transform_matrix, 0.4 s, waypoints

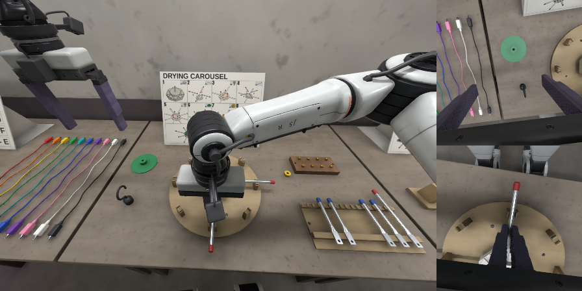R 320 -6 831, 0 0 -100, 12 99 0, 7. L 492 289 1008, 0 0 -100, -11 -99 0, 128. Base. Camera 153 -6 1228, 73 -6 -68, -8 -100 0
right matrix: -0.993 0.117 -0.001 0.320 0.117 0.993 0.000 -0.006 0.001 0.000 -1.000 0.831; gripper: 0.007
left matrix: 0.994 -0.113 -0.002 0.492 -0.113 -0.994 0.000 0.289 -0.002 0.000 -1.000 1.008; gripper: 0.128
base: 0.000 0.000 0.000

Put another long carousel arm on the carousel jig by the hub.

right matrix: -0.993 0.116 0.000 0.320 0.116 0.993 -0.002 -0.007 0.000 -0.002 -1.000 0.831; gripper: 0.019
